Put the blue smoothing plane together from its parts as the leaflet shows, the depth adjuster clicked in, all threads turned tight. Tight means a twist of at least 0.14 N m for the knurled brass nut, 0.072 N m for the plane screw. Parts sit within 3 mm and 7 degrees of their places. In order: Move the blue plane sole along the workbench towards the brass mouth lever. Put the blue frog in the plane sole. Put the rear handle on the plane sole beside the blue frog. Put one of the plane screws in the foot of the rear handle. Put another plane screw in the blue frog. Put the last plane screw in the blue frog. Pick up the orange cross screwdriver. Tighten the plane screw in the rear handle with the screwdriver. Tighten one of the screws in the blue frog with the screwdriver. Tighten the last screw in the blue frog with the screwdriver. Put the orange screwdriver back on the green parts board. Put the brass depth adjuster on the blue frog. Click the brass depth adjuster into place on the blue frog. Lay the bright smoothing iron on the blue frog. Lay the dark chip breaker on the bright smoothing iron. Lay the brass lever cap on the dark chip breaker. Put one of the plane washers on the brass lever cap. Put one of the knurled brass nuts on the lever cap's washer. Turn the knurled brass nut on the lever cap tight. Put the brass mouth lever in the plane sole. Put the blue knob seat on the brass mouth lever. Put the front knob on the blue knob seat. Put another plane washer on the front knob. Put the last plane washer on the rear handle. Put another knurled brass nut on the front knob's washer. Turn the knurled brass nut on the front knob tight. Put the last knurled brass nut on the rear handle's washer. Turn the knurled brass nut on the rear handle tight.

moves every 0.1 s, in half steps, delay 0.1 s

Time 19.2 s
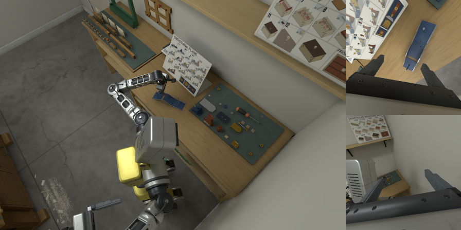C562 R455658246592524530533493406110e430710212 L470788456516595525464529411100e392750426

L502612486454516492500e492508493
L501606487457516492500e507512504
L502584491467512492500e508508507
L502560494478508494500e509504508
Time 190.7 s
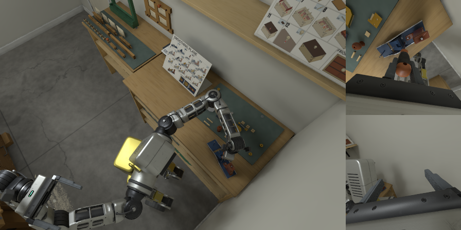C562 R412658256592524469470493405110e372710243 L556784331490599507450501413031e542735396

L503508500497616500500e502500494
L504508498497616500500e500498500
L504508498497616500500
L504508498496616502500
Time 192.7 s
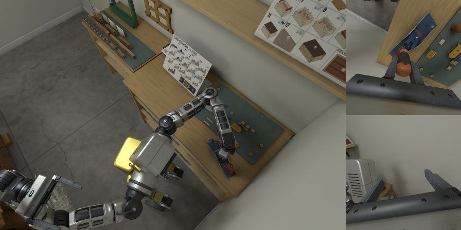C562 R412658256592524469470493405110e372710243 L558784330510599493552500585031e538740404

L497494503500410503500e506484487
L500498503500390500500
L502500501500388500500
L500500503500386500500
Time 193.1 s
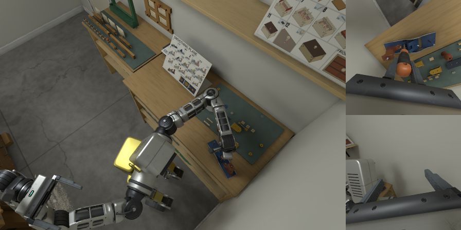C562 R412658256592524469470493405110e372710243 L558783331511599502481501598031e540737401

L497500503500386500500e509490481
L497498503501386498500
L499498502500386497500
L497500500498386499500
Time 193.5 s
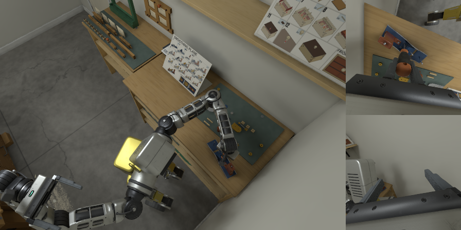C562 R412658256592524469470493405110e372710243 L558783331506599510413501549031e542736397

L497500500500386500500e504492490
L497500500500386500500
L498500499501386498500
L498500499500386500500
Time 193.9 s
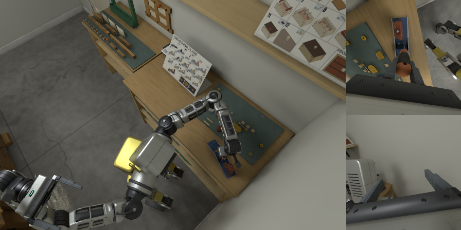C562 R412658256592524469470493405110e372710243 L557783331497599511406501466031e543735395

L497500497500388500500e496494507
L498500499501388498500
L498498499501386498500
L498498499498386499500
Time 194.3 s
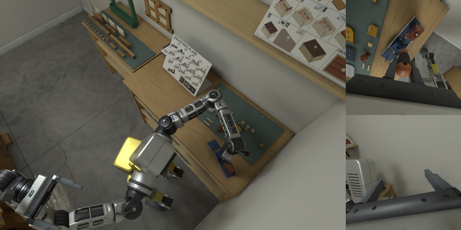C562 R412658256592524469470493405110e372710243 L557783331490599505463501407031e542734397

L500500497498386499500
L500500497500386500500e490494515
L501500496500386500500
L503500497500386500500
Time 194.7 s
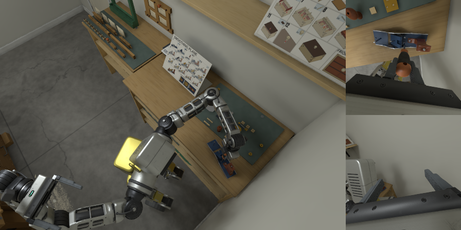C562 R412658256592524469470493405110e372710243 L557783330490599495546500411031e539734401

L501500498500394500500
L500502500500434500500
L500504500502476501500
L500506500
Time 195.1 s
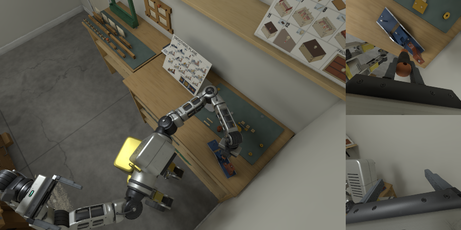C562 R412658256592524469470493405110e372710243 L557784330493599491584501446031e538734403

L500508500500508500500
L499508502500548500500e504496493
L499506502500590500500
L500508503500610500500
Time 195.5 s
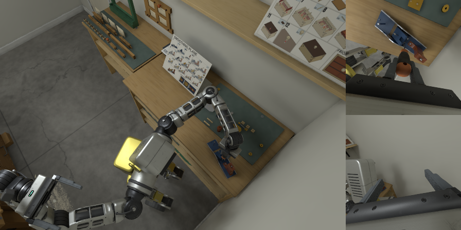C562 R412658256592524469470493405110e372710243 L557784330490599494561501421031e539734402

L500508503500616500500
L500508503498616499500
L500508503498616499500
L503508503498616499500e507500485
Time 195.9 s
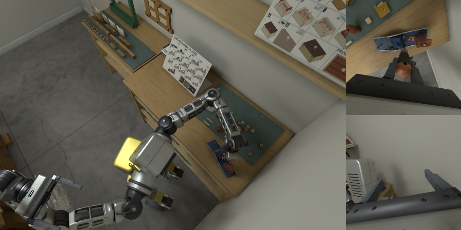C562 R412658256592524469470493405110e372710243 L556784331489599504480501402031e541735398

L504508501498616499500e506498487
L504508501497616500500e504502493
L503508500497616500500e503506497
L503508500497616500500e501506498
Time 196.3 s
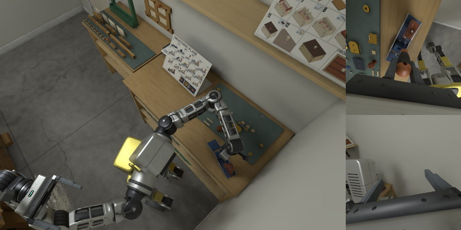C562 R412658256592524469470493405110e372710243 L557784331495599511413501451031e543734395

L504508498497616500500e499506504
L504508498496616502500e496510510
L503508497497616503500e495510515
L503508497497616503500e493506518
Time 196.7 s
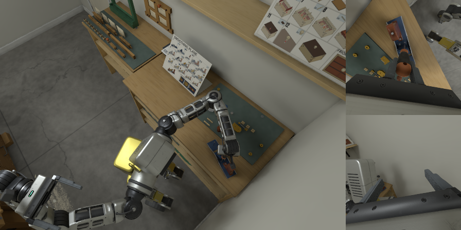C562 R412658256592524469470493405110e372710243 L558784332505599512406501534031e542735396

L501508496497616503500
L501508496497616503500
L501508496499616504500
L498508496499616504500
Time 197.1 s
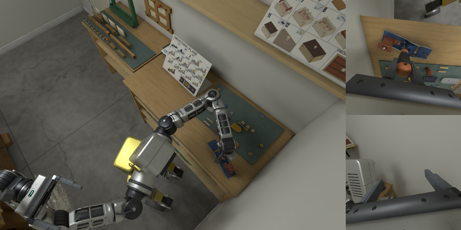C562 R412658256592524469470493405110e372710243 L558784331512599504464500593031e541737400

L498508496499616504500
L497508497499616504500e489508519
L497508497499608504500e489504519
L497508497500568503500
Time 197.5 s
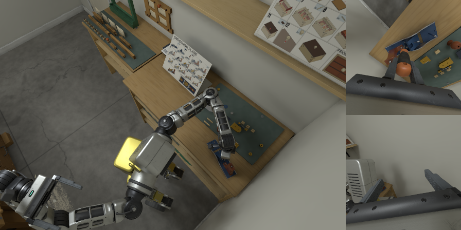C562 R412658256592524469470493405110e372710243 L558784330511599494545500589031e538738404

hold
L497508500500506503500
hold
hold
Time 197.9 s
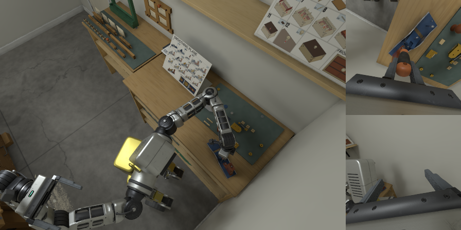C562 R412658256592524469470493405110e372710243 L558784330510599493555500584031e538738404

L499500502
L499494502500492503500
L499492502500452503500
L499494502500410503500
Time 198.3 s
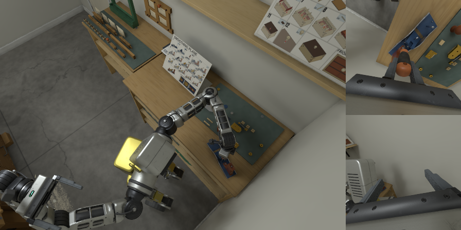C562 R412658256592524469470493405110e372710243 L558784330510599495541501591031e538738404

L500498500500390500500
L500500503500388500500e509486481
L499500504500386500500
L497498503500386500500
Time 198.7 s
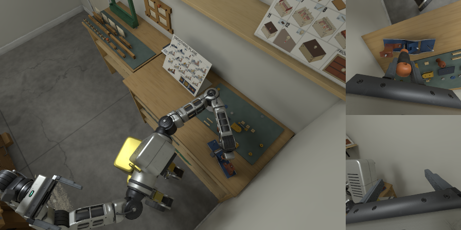C562 R412658256592524469470493405110e372710243 L558784331510599504460501592031e540736400

L499498502500386500500
L499500502500386500500
L497500500501386498500e506490487
L497500500501386498500
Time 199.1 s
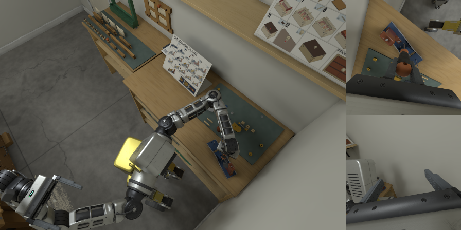C562 R412658256592524469470493405110e372710243 L557783331504599511405500530031e542735396

L497500500498386499500
L497500500498388499500
L498500499500386500500e497494503
L497500497500386500500
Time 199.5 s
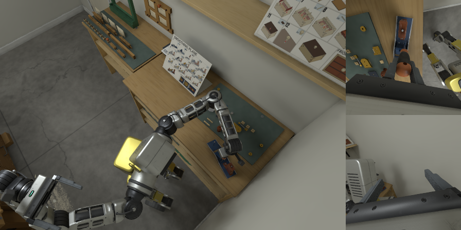C562 R412658256592524469470493405110e372710243 L557783331496599510410501457031e542735396

L497498497501386498500
L498498499500386500500
L500500497500386500500
L500502497500386500500e491494513
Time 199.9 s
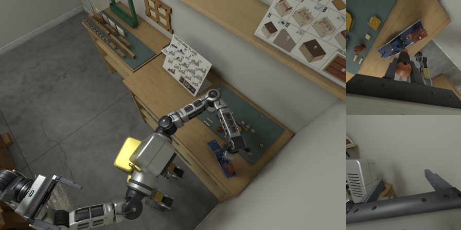C562 R412658256592524469470493405110e372710243 L557783331489599502484500401031e541734398

L500500497500388500500
L500498497500388500500
L501500498500386500500
L504500498500394500500
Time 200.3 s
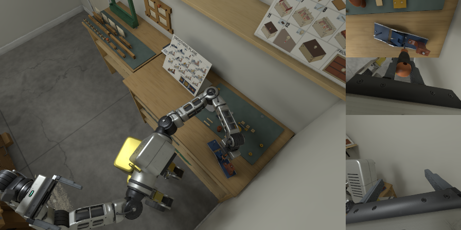C562 R412658256592524469470493405110e372710243 L557783330491599493564500423031e538733402

L501502498500434500500e493492508
L500504500502476501500
L500506500
L500508500500508500500
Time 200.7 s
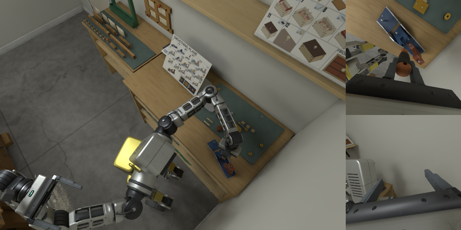C562 R412658256592524469470493405110e372710243 L557784330493599491584501445031e538733403

L499508502501548498500
L499508502501590498500
L500508503501610498500
L502508504500614500500
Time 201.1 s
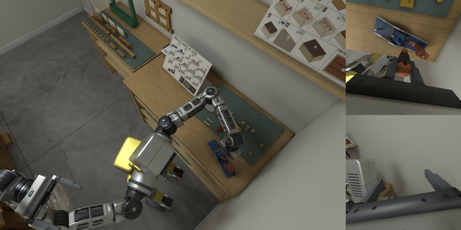C562 R412658256592524469470493405110e372710243 L556784330489599496543501410031e539734401

L502508504500616500500e510500482
L502508504498616499500
L503508503498616499500
L504508501498616499500
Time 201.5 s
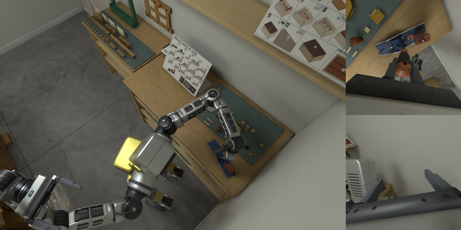C562 R412658256592524469470493405110e372710243 L556785331489599506460501408031e542734397

L503508500498616499500
L503508500497616500500e501502498
L504508501497616500500e499500502
L504508498496616502500e498502506
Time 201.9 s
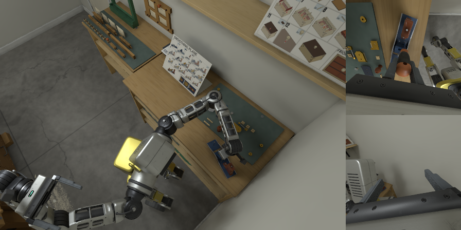C562 R412658256592524469470493405110e372710243 L557785332498599512404501471031e543734395

L504508498496616502500
L503508497497616503500
L501508496497616503500
L501508496497616503500
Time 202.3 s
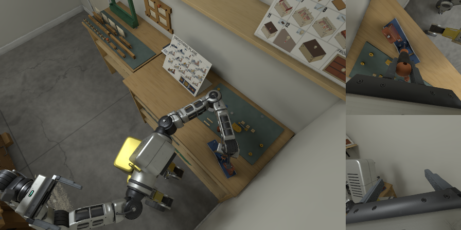C562 R412658256592524469470493405110e372710243 L558785331507599511415501553031e542735397

L501508496497616503500e490508521
L501508496499616504500e490508521
L498508496499616504500e489510522
L498508496499616504500e489510522
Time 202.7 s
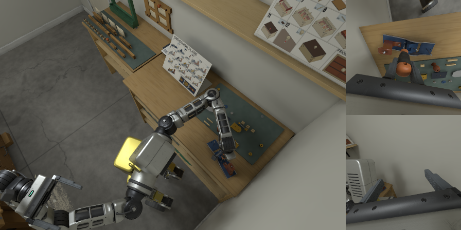C562 R412658256592524469470493405110e372710243 L558785331512599502485500599031e540737401

L497508497499616504500e489508519
L497508497499608504500
L497508497500568503500
hold
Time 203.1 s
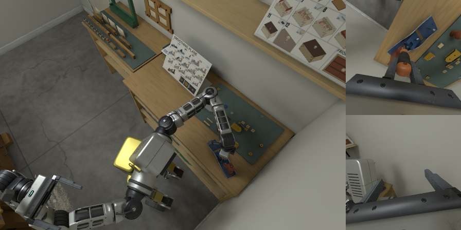C562 R412658256592524469470493405110e372710243 L558785330510599493553500585031e538738404

hold
L499508502500502503500
hold
hold
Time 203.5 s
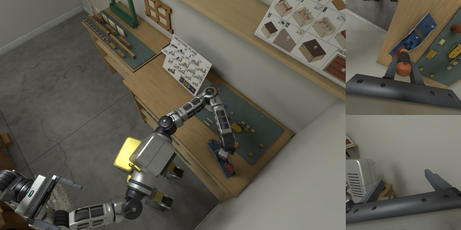C562 R412658256592524469470493405110e372710243 L558785330510599493555500584031e538738404

L497500500
L497494500500492503500
L499492502500452503500
L499494502500410503500
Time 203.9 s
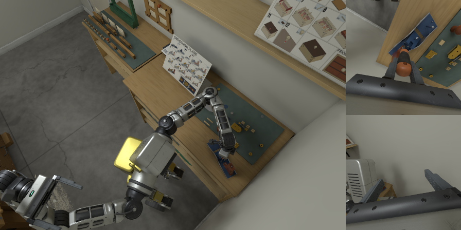C562 R412658256592524469470493405110e372710243 L558784330510599495541501591031e538738404

L500498503500390500500
L500500503500388500500e509486481
L500500503500386500500
L499498502500386500500
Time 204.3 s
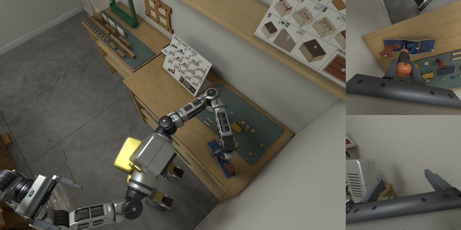C562 R412658256592524469470493405110e372710243 L558784331510599504460500592031e540735400

L499500502500386500500
L497500503501386498500
L496500502501386498500e505490488
L497500500498388499500
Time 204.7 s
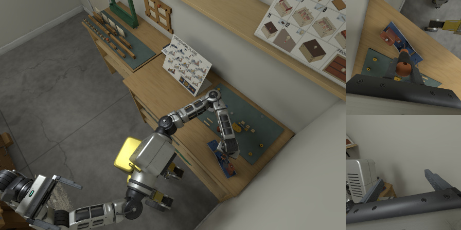C562 R412658256592524469470493405110e372710243 L557784331504599511405500530031e542734396

L498498499498386499500
L497500500500386500500
L498500499501386498500e499494502
L497500497501386498500
